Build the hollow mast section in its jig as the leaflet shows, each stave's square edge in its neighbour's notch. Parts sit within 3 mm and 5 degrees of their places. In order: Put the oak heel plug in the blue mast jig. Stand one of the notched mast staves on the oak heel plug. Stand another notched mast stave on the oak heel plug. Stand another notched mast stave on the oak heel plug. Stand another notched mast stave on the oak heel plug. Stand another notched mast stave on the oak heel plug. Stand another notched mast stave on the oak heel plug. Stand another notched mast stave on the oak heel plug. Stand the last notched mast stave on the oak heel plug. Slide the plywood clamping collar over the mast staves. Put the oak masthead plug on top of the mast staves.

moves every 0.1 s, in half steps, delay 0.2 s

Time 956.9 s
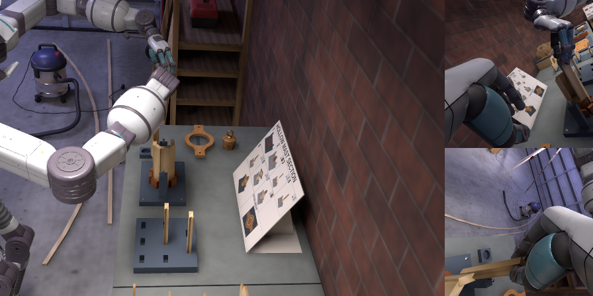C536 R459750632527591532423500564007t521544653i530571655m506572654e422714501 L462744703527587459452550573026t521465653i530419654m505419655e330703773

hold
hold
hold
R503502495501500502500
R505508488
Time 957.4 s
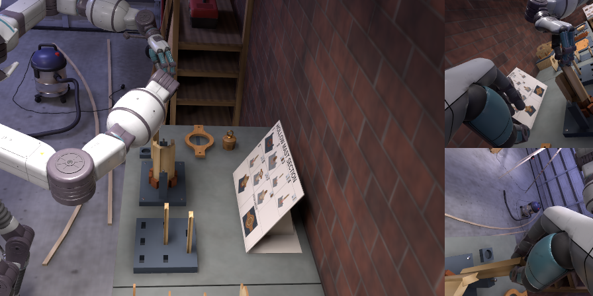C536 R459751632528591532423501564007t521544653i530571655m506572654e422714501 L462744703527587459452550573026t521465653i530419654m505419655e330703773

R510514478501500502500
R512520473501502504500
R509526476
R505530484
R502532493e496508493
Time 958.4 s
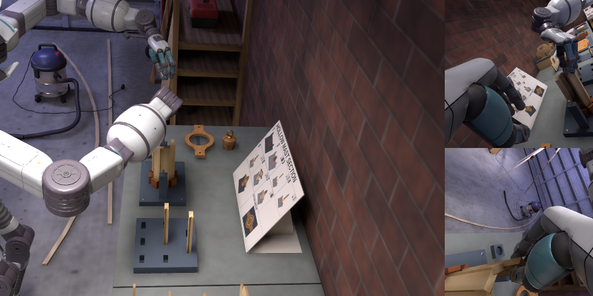C536 R462763626525591532424498565007t522544653i531571655m506572654e419721497 L462744703527587459452550573026t521465653i530419654m505419655e330703773

R500526500
R500516500
R500510500
R500504500
hold
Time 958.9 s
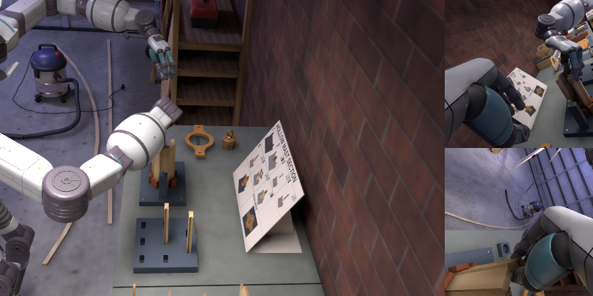C536 R462770625525591533424498565007t522544653i531571655m506572654e418726497 L462744703527587459452550573026t521465653i530419654m505419655e330703773

hold
Rt502517495i499488496m500495498
Rt501506498i499496498m500498499
Rt500499500i500501500m500501500
hold
Rt500499500i501501500m500501500
Ri500501500m500501500
Rt501498500i500503500m500503500
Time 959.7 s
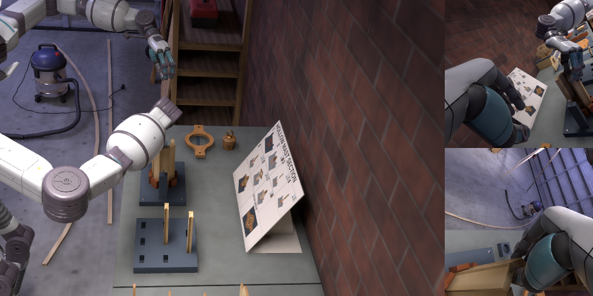C536 R462771625526591532424498565011t521542653i531572655m506574654e418726497 L462744703527587459452550573026t521465653i530419654m505419655e330703773

Rt501493500i500508500m500507500
Rt500492500i499509500m500507500
Rt500495500i499506500
hold
hold
hold
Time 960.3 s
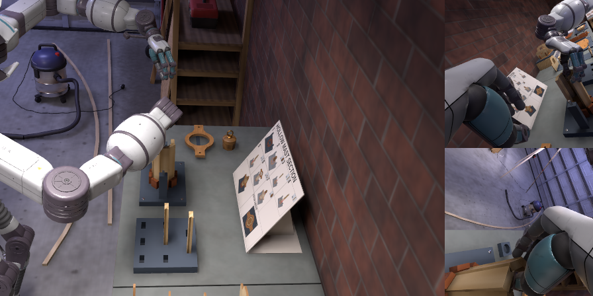C536 R462771625526591532424498565027t522534653i530581655m505581654e418726497 L462744703527587459452550573026t521465653i530419654m505419655e330703773

hold
R500498500
R500478500e502482499
R500454500e504470499
R504430492500506500500e503460491
R506426481500514500500e496460476
R517446455500532500500e480464450
R527474433500548500500e461470426
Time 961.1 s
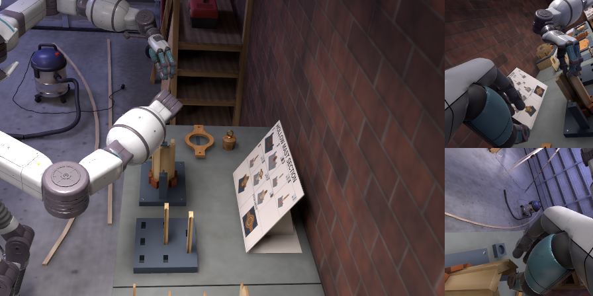C536 R462762625526591532425498566027t522534653i530582655m505582654e418721496 L462744703527587459452550573026t521465653i530419654m505419655e330703773

R530496417500558500500e452476417
R533498414500562500500e448474418
R535500413500564500500e448472424
R536500415500564500500e451470434
R536502415500564500500
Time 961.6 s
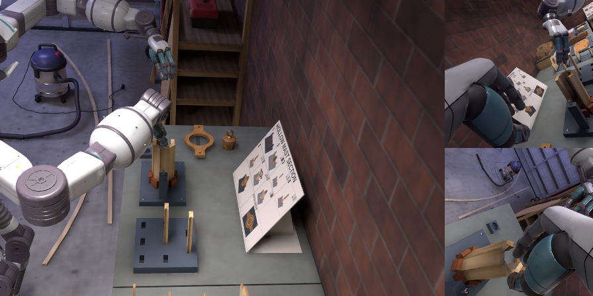C536 R469755607537591517461499592027t522534653i530582655m505582654e409712478 L462744703527587459452550573026t521465653i530419654m505419655e330703773

R537500414499564498500
R537500414499564498500
R537500414497564499500
R539500414497564499500
R540500416497564499500e484494484
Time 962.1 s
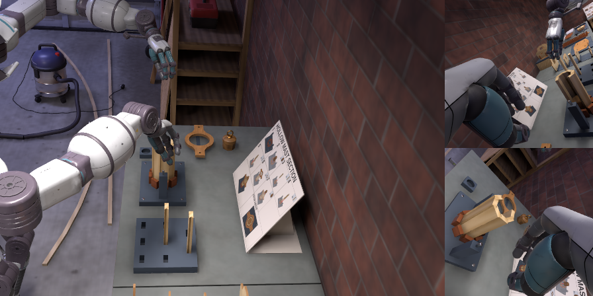C536 R479755583540591493520499598027t522534653i530582655m505582654e397706464 L462744703527587459452550573026t521465653i530419654m505419655e330703773

R540502416498564501500e491494490
R541500413497564499500e497496497
R541500413497564499500e500498500
R539502414498564501500
R541502417496564501500
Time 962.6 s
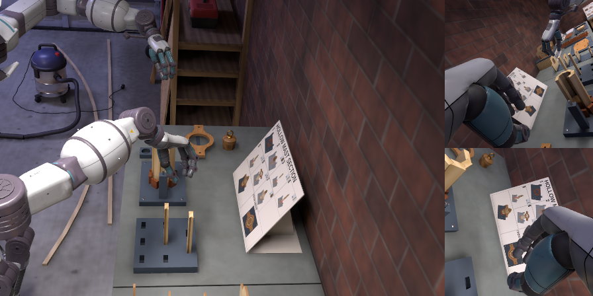C536 R489754559529592472572499570027t522534653i530582655m505582654e393705460 L462744703527587459452550573026t521465653i530419654m505419655e330703773

R537508425496562501500
R527526447496554499500
R515548470496542499500e525514526
R507572489496524499500e516524518
R503580497e508532512
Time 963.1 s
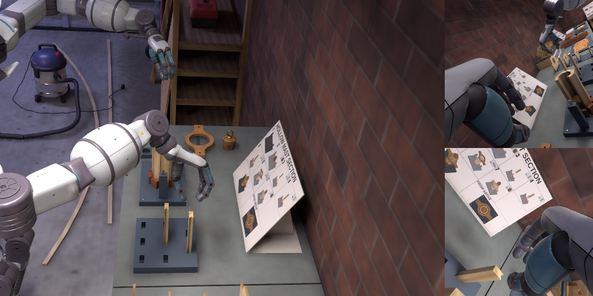C536 R498756538508592461598500520027t522534653i530582655m505582654e396706463 L462744703527587459452550573026t521465653i530419654m505419655e330703773

R497570499498502501500e502530508
R498546501e501520504
R500522500
R498510501
hold
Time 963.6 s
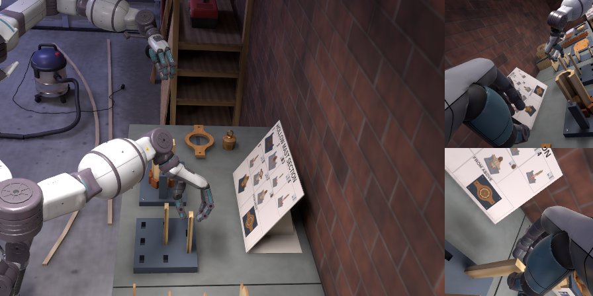C536 R499773536504591460600500509027t522534653i530582655m505582654e398713466 L462744703527587459452550573026t521465653i530419654m505419655e330703773

hold
hold
hold
Rt500504500i500495500m500497500
Rt500506500i500494500m500495500
Ri500493500
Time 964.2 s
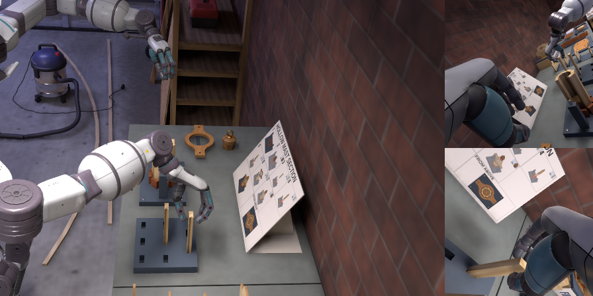C536 R499775536504591459600500509027t522534653i530581655m505582654e398713466 L462744703527587459452550573026t521465653i530419654m505419655e330703773

Rt499505500i500493500m500495500
Rt499504500i500493500m500495500
Rt500504500i500493499m500495500
Rt500500499i500498499m500495500
Rm500495500
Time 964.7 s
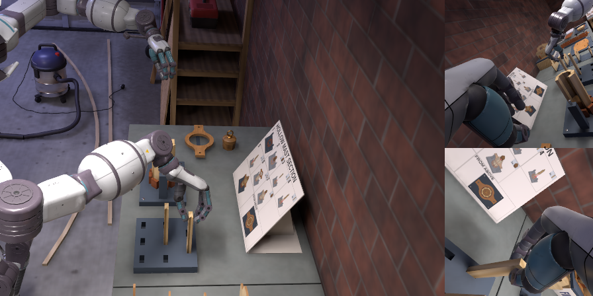C536 R499774536504591459600500509011t521541654i530572655m505574654e398713466 L462744703527587459452550573026t521465653i530419654m505419655e330703773

Rt500506499i500495499m500499500
Rt501516496i500489497m501498498
Rt502524493i499484495m501496497
Rt503526491i499483493m501493496
hold
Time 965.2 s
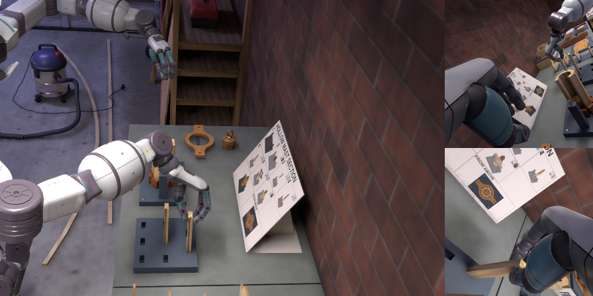C536 R499774536504591459600500509009t521542653i530570655m506572654e398713466 L462744703527587459452550573026t521465653i530419654m505419655e330703773

hold
R500478500
R500452500
R501414502500496500500e498460494
R501388502500492500500e495448491
R498372501500482500500e489444485
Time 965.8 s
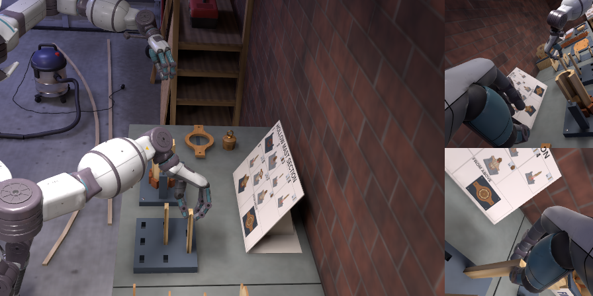C536 R499770536504591460600500509008t521543653i530570655m506571654e398711465 L462744703527587459452550573026t521465653i530419654m505419655e330703773

R497374499501470502500e481448479
R497372497501464502500e476450478
R497370503501462502500e480452483
R492386520501462502500e489460493
R488410546500462500500e498470501
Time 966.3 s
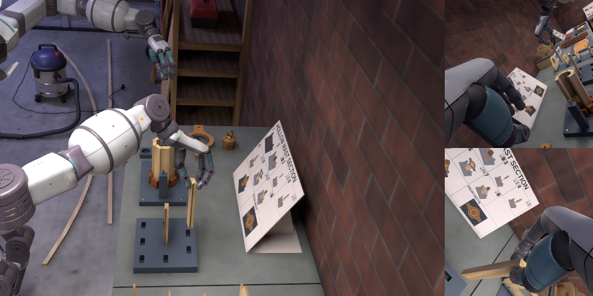C536 R499737536512591461595500530007t521543653i530570655m506571654e394697461 L462744703527587459452550573026t521465653i530419654m505419655e330703773

R480442580502462499500e514478517
R472478610501462502500e528490529
R468498622501462502500e534498535
R469500624500462500500e538500540
R468500622502462499500e539502544
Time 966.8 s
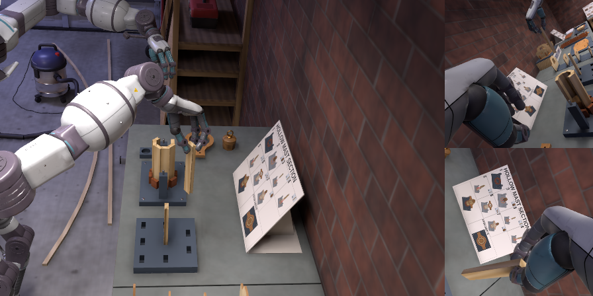C536 R494717552525591467579500561007t521543653i530570655m506571654e396690463 L462744703527587459452550573026t521465653i530419654m505419655e330703773

R466502622503462501500e540502546
R465500621503462501500e539500550
R466502622501462502500e541500554
R469502624500462500500e543502562
R469502624502462499500e544506566
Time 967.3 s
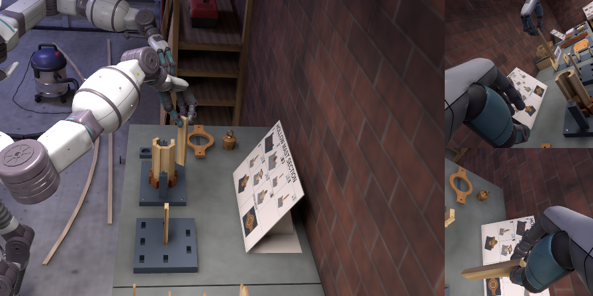C536 R486717586535591478552501585007t521543653i530570655m506571654e407690475 L462744703527587459452550573026t521465653i530419654m505419655e330703773

R468500622503462501500e543506568
R467500620501462502500t505524491m500493497e541506575
R469498619502462499500e538506578
R471502612502462499500e535510577
R479526585501466502500e527528558
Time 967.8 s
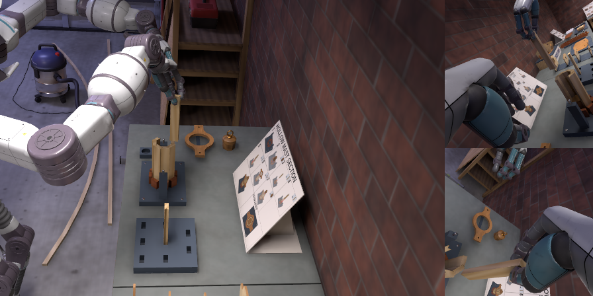C536 R477717620540591491519501598007t521543653i530570655m506571654e419690494 L462744703527587459452550573026t521465653i530419654m505419655e330703773

R486544553503472501500e517538532
R492572520502482499500e504548505
R492600496e498560488
R491606484502498499500e489560474
R485604480e486558471
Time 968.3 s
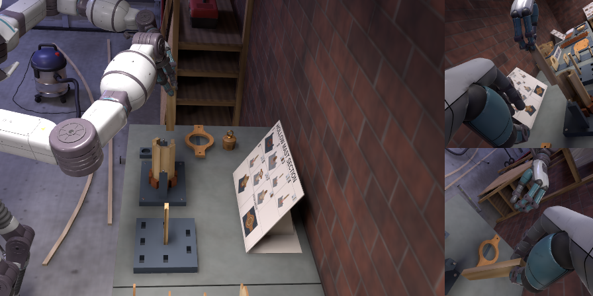C536 R472726640540591503492501600007t521543653i530570655m506571654e425698507 L462744703527587459452550573026t521465653i530419654m505419655e330703773

R486578483e488542475
R488554489
R494528496
R499508498
hold
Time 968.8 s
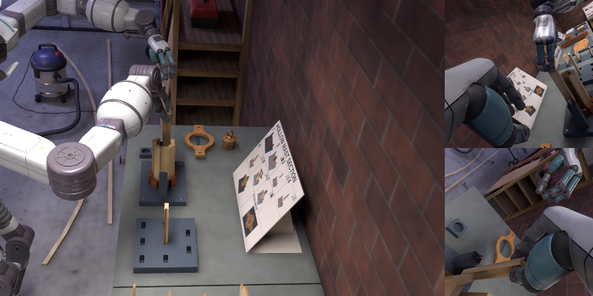C536 R469750636541591504491500600007t521543653i530570655m506571654e422711501 L462744703527587459452550573026t521465653i530419654m505419655e330703773

hold
R498504494
R496508487
R491512480503502501500
R488518475503504501500
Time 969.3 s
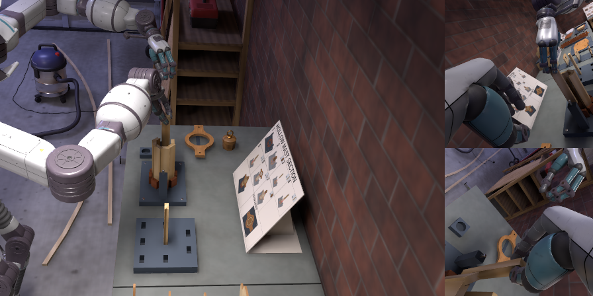C536 R469751635541591504491500600007t521543653i530570655m506571654e422711500 L462744703527587459452550573026t521465653i530419654m505419655e330703773

R489526478
R493530485
R496532493498500501500
R497536497
R498538501
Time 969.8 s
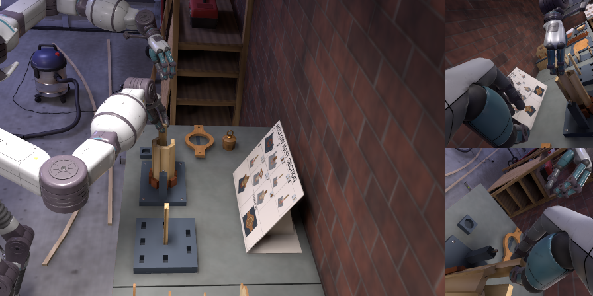C536 R466757630540591504492499600007t521543653i530570655m506571654e419715495 L462744703527587459452550573026t521465653i530419654m505419655e330703773

R500536500e497514499
R499536498e497514497
R499534498e495516497
R500528500502500499500e495516497
R501514502
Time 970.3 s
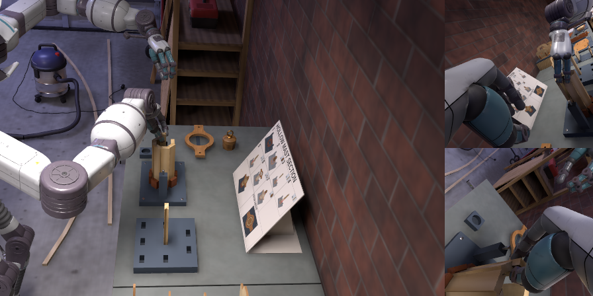C536 R466767630540592503493500600007t522543653i530570655m506571654e418720494 L462744703527587459452550573026t521465653i530419654m505419655e330703773

R500510500
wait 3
Rt502512497i499491497m500496499
R500502500t501500500i500499500m500499500
Rt500499500i500501500m500501500
hold
Rt500500499i500501500m500501500
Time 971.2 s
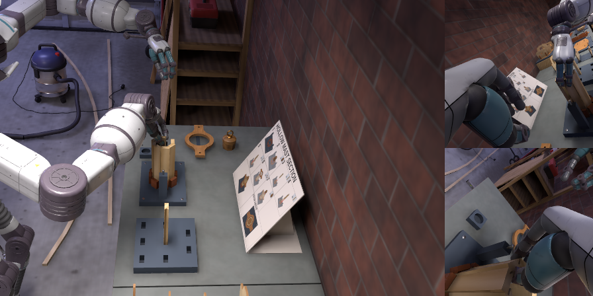C536 R466770630540591504493499600009t521542653i530570655m506572655e417722494 L462744703527587459452550573026t521465653i530419654m505419655e330703773

Ri500501500m500502500
Rt500496500i500505500m500506500
Rt501491500i500513499m500509500
Rt500492500i500510499m500506500
Rt500497500i500505499m500503500
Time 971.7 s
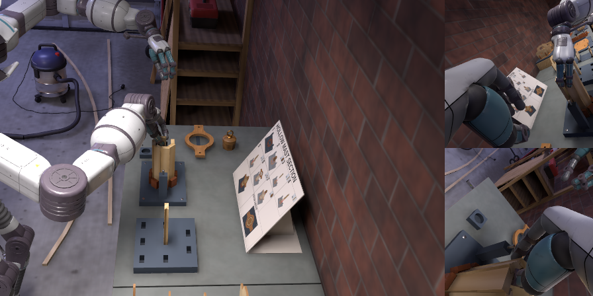C536 R466771630540591504493499600014t521540653i530573655m506575654e417722494 L462744703527587459452550573026t521465653i530419654m505419655e330703773

hold
Ri500499500
hold
Rt500501500
R500488500
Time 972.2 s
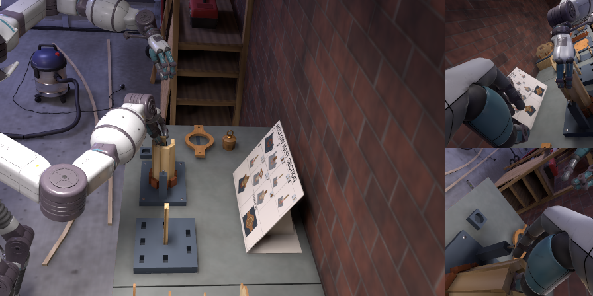C536 R466771630540591504493499600027t521534653i530582654m506581654e417722494 L462744703527587459452550573026t521465653i530419654m505419655e330703773

R500468500
R499438496501504502500
R501406491499508503500
R507402470499520504500e499440484
R511430437499536511500e485450461
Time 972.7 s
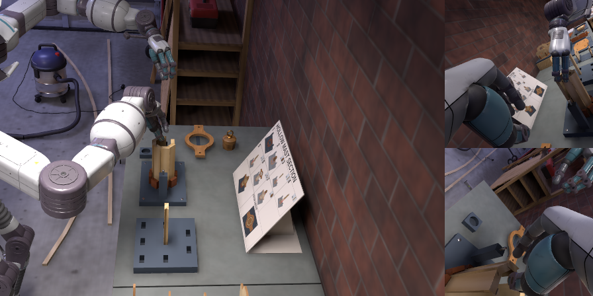C536 R466761629540592504495498600026t521535653i530582654m506581654e417719494 L462744703527587459452550573026t521465653i530419654m505419655e330703773

R517464404501548515500e471472442
R521486384503556516500e458488429
R525494376505558515500e451492427
R523498377504558513500e449494428
R523500377506558513500e447496433
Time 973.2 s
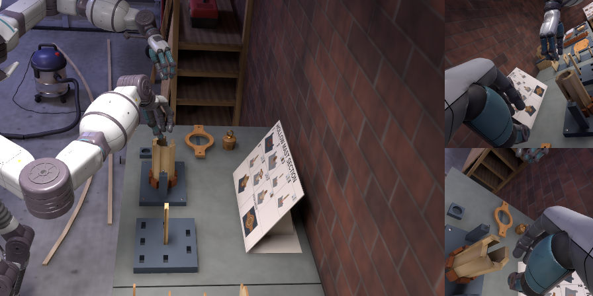C536 R469748607528596491534499594026t521535653i530582654m506581654e412709482 L462744703527587459452550573026t521465653i530419654m505419655e330703773

R523498375506558513500e445498434
R522498373508558512500e442496439
R522502373510558511500e441500441
R524498372511558509500e440498446
R522502373511558507500e442500450
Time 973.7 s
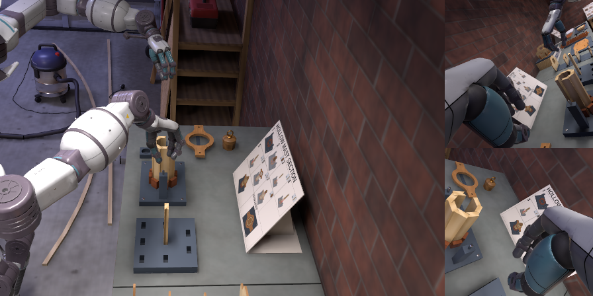C536 R475748573510599489578499563026t521535653i530582654m506581654e397708463 L462744703527587459452550573026t521465653i530419654m505419655e330703773

R519508389510556505500e449504458
R514520413510550505500e461508471
R508542447509538503500e476516485
R504566480504524501500e489526493
R501586497500510500500e498532501
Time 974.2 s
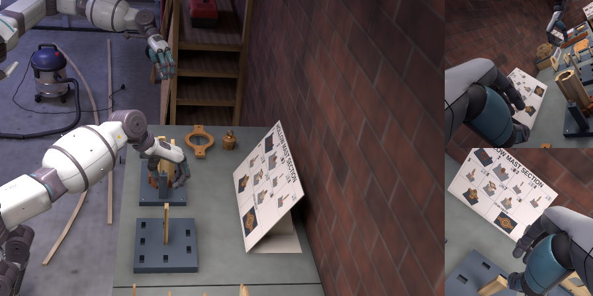C536 R479750544500600499599500517026t521535653i530582654m506581654e382709451 L462744703527587459452550573026t521465653i530419654m505419655e330703773

R501590502e497534503
R501574502e496528501
R498556501e496520501
R498536501
hold
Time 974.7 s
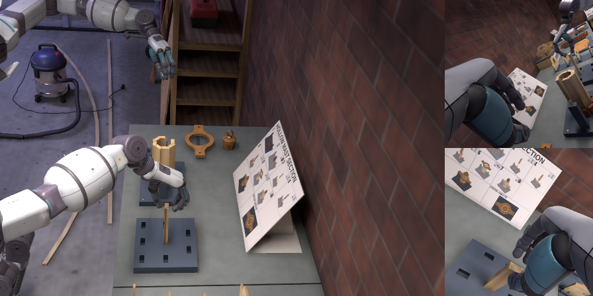C536 R480771543500600500600500510026t521535653i530582654m506581654e380716450 L462744703527587459452550573026t521465653i530419654m505419655e330703773

hold
hold
R500500500
Rt500502500i500497500m500497500
Rt500504500i500496500m500495500
Ri500496500m500495500
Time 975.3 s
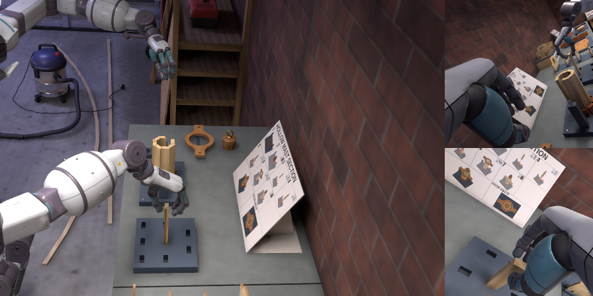C536 R480774543500600500600500510026t521535653i530582654m506581654e380718451 L462744703527587459452550573026t521465653i530419654m505419655e330703773

Rt500504500i500496500m500495500
Rt500503500i500496500m500495500
Rt500503500i500496500m500495500
Rt500503500i500495500m500495500
Rt500504500i500495500m500495500
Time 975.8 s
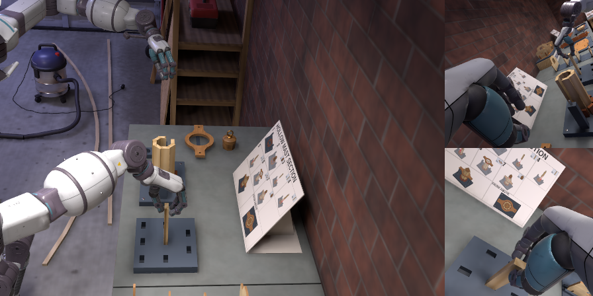C536 R479774543500600500600500510014t522540653i530575654m506573655e380718451 L462744703527587459452550573026t521465653i530419654m505419655e330703773

Rt500499500i500495500m500500499
Rt500504499i500498499m500498499
Rt501514496i499493497m500496498
Rt502523492i499489495m500493497
Rt502524492i499487495m501492497
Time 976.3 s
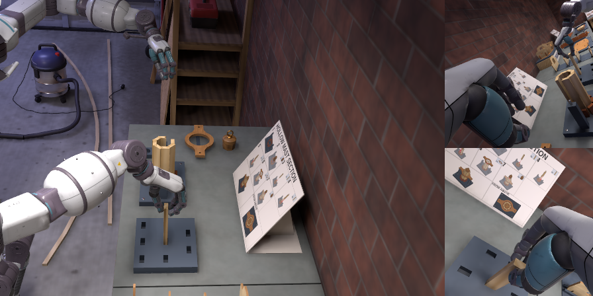C536 R479774543500600500600500510010t521540653i530571655m506571654e380718451 L462744703527587459452550573026t521465653i530419654m505419655e330703773

Ri500486495
Rm501491496
hold
hold
R500480500
